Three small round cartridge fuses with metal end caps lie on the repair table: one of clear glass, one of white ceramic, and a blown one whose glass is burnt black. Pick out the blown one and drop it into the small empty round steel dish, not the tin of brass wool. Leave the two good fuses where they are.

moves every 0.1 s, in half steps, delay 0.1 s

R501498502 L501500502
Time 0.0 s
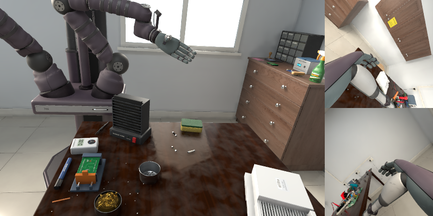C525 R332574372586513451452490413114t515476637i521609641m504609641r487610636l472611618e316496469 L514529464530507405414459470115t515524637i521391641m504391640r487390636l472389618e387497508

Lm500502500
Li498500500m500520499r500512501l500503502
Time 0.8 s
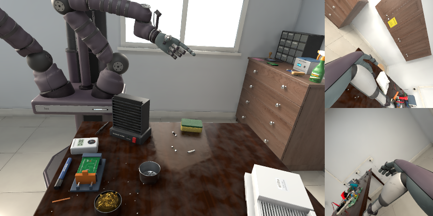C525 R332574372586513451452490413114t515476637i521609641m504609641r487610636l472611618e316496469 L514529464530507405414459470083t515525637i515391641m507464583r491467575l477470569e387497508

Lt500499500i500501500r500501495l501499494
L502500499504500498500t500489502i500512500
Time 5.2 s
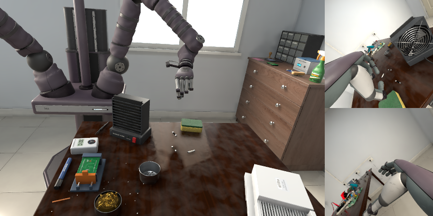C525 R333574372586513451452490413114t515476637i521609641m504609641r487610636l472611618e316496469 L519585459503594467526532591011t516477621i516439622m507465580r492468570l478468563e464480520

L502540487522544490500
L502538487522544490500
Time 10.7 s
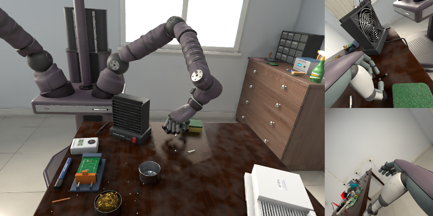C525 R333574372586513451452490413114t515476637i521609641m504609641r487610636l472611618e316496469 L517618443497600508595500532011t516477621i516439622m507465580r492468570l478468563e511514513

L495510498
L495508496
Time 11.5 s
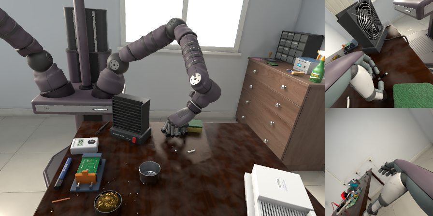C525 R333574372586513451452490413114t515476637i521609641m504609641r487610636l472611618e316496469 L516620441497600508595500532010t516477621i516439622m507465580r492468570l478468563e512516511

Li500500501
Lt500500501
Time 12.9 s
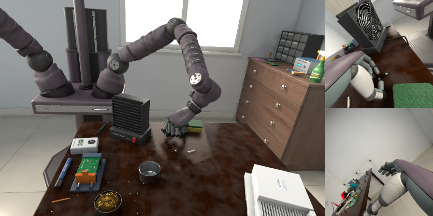C525 R333574372586513451452490413114t515476637i521609641m504609641r487610636l472611618e316496469 L516620442497600508595500532006t517474622i517442622m507465580r492468570l478468563e512516511

Lt500498500i500504501
Li500505500
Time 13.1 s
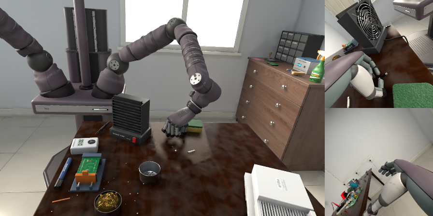C525 R333574372586513451452490413114t515476637i521609641m504609641r487610636l472611618e316496469 L516620442497600508595500532003t517472622i516443623m507465580r492468570l478468563e512516511

Lt500499500i501505500
Lt500498500i501505500
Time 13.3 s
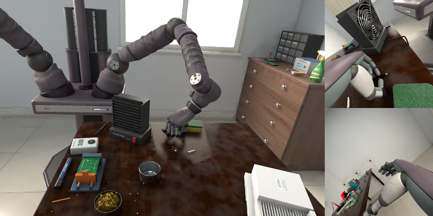C525 R333574372586513451452490413114t515476637i521609641m504609641r487610636l472611618e316496469 L516620442497600508595500532002t517472622i517446623m507465580r492468570l478468563e512516511

Lt500497500i500505500
Lt500497500i500505500
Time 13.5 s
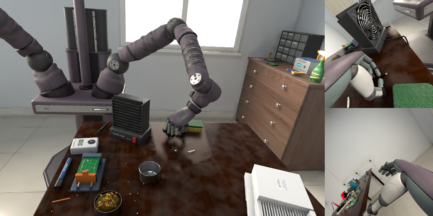C525 R333574372586513451452490413114t515476637i521609641m504609641r487610636l472611618e316496469 L516620442497600508595500532000t517470622i517449623m507465580r492468570l478468563e512516511

Lt500497500i500505500
Lt500497500
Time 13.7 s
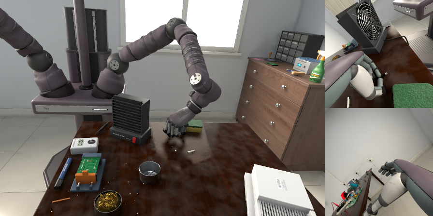C525 R333574372586513451452490413114t515476637i521609641m504609641r487610636l472611618e316496469 L516620442497600508595500532000t517469622i517451623m507465580r492468570l478468563e512516511

Lt500500499i500501499l500500499
Lt500498498i501503497m500500497r499499497l500500497
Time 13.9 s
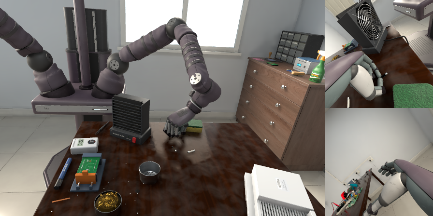C525 R333574372586513451452490413114t515476637i521609641m504609641r487610636l472611618e316496469 L516620442497600508595500532000t517468622i517451623m507465580r492468570l478468563e512516511

Lm500500496r500500496
Lt501496499i501504498m500500496l500500497
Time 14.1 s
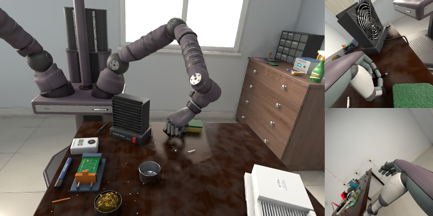C525 R333574372586513451452490413114t515476637i521609641m504609641r487610636l472611618e316496469 L516620442497600508595500532000t517468621i518452622m507465577r491468568l478468561e512516511

L499494503i500504499m500500496r500500496l500499497
L499486503m500500496l500499497
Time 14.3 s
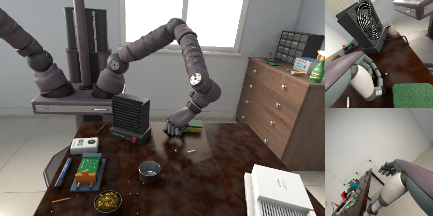C525 R333574372586513451452490413114t515476637i521609641m504609641r487610636l472611618e316496469 L516620442497600508595500532000t517468621i518452622m507465575r492468566l478468559e512516511

L499480503t500497499m500500496r500499496l500499497
L498472501m500500496r500499497l500499497
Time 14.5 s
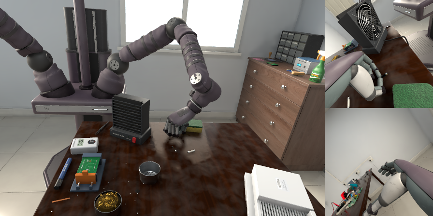C525 R333574372586513451452490413114t515476637i521609641m504609641r487610636l472611618e316496469 L516619442497600508595500532000t517468621i517452623m507465573r491468564l478467557e512515512

L500468500
L500462500m500499497r500499498l499499498
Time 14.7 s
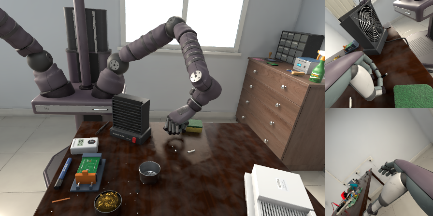C525 R333574372586513451452490413114t515476637i521609641m504609641r487610636l472611618e316496469 L516617442497600508595500532000t517468621i517452623m507465570r491467562l478467556e511514512

L498460501
L498458501m500498498r500498498l499499499
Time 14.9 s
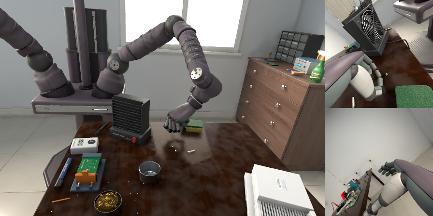C525 R333574372586513451452490413114t515476637i521609641m504609641r487610636l472611618e316496469 L516614442497600508595500532000t517468621i517452623m507464568r491466561l477466554e510512512

L498468501
hold
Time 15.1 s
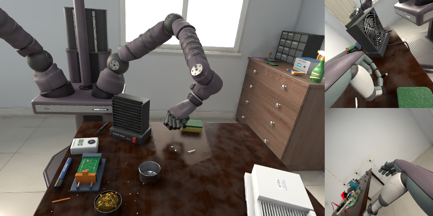C525 R333574372586513451452490413114t515476637i521609641m504609641r487610636l472611618e316496469 L516610442497600508595500532000t517468621i517452623m507463567r491465560l477466554e509511513

hold
hold
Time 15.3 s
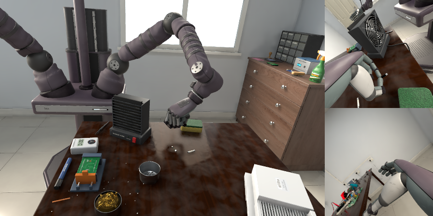C525 R333574372586513451452490413114t515476637i521609641m504609641r487610636l472611618e316496469 L516610442497600508595500532000t517468621i517452623m507463567r491465559l477465554e508510513

hold
L499490498493504504500
L496482493486508508500
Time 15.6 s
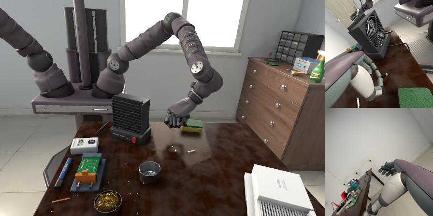C525 R333574372586513451452490413114t515476637i521609641m504609641r487610636l472611618e316496469 L516610442497600508595500532000t517468621i517452623m507463567r491465559l477465554e508510513

L492470481477514512500
L488464473472520515500
